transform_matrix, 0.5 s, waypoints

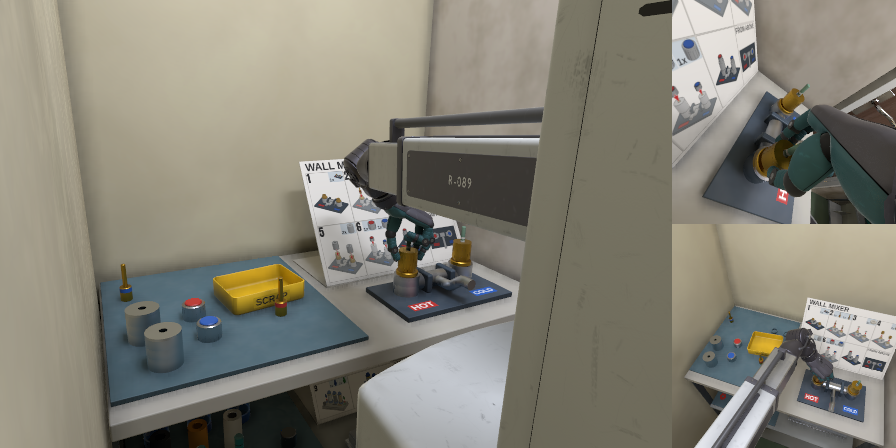R 641 -167 100, 0 1 -100, -6 -100 -1, 33, tips 15 22 122, 25 69 123, 6 71 123, -8 29 71, -16 31 62. Base. Camera -147 353 433, 88 -39 -28, -40 -92 2
matrix: 0.998 -0.061 0.000 0.641 -0.061 -0.998 0.005 -0.167 -0.001 -0.005 -1.000 0.100; gripper: 0.033; thumb: 0.015 0.022 0.122; index: 0.025 0.069 0.123; middle: 0.006 0.071 0.123; ring: -0.008 0.029 0.071; little: -0.016 0.031 0.062
base: 0.000 0.000 0.000

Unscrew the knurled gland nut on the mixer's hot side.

matrix: 0.512 0.859 -0.004 0.640 0.859 -0.512 0.003 -0.165 0.001 -0.005 -1.000 0.101; gripper: 0.018; thumb: 0.016 0.038 0.118; index: 0.023 0.059 0.121; middle: 0.006 0.061 0.120; ring: -0.008 0.028 0.065; little: -0.016 0.031 0.057
